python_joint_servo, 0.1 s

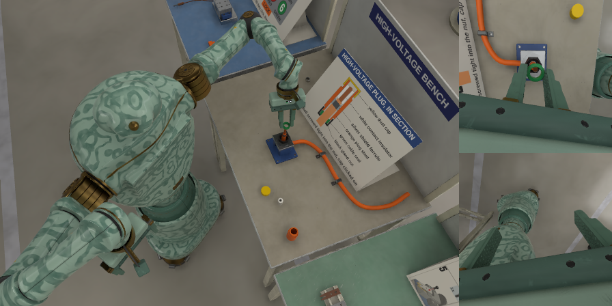R joints 152 58 -94 117 -104 147 -172, 318 -262 1233, 0 0 -100, 0 -100 0, 110. L joints 119 92 -93 129 133 -100 23, 386 351 1044, 24 -25 -94, -73 -69 -1, 25. Torso joints 287. Base. Camera 622 -245 2075, -29 34 -90, 81 58 -4
right.servo_j([2.645, 1.016, -1.634, 2.036, -1.819, 2.562, -3.009])
right.gripper.move(0.110)
left.servo_j([2.077, 1.599, -1.629, 2.252, 2.322, -1.738, 0.394])
left.gripper.move(0.025)
torso.move(0.287)
base.move(0.000, 0.000, 0.000)

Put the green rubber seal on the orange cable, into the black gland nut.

left.servo_j([2.038, 1.610, -1.656, 2.271, 2.251, -1.670, 0.363])
left.gripper.move(0.000)
